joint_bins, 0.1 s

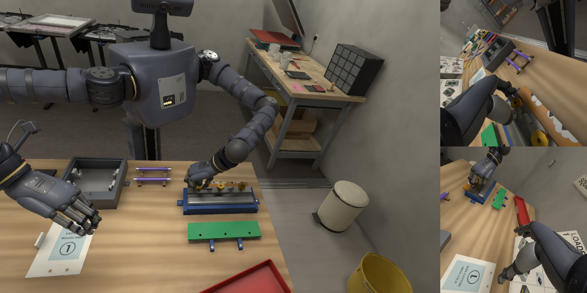R joints 79 116 -75 118 119 -62 -40, 330 -461 196, 0 0 -100, 80 60 0, 96, tips 15 -12 123, 21 106 124, 4 106 125, -13 107 122, -28 104 102. L joints 77 8 -88 86 111 -76 -71, 381 -96 66, 1 0 -100, 82 58 1, 19, tips 14 -29 124, 24 -63 125, 6 -62 125, -10 -40 58, -21 -40 52. Torso joints 704. Base. Camera 733 -495 670, -46 64 -61, 74 66 13

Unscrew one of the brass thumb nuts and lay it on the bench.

128 128 128 128 128 128 128 255 128 128 128 128 128 128 128 128 128 128 128 128 128 128 128 130 137 124 144 110 150 172 12 128 128 128 128 128 128 128 128 128 128 128 128 128 128 128 128 128 128 128
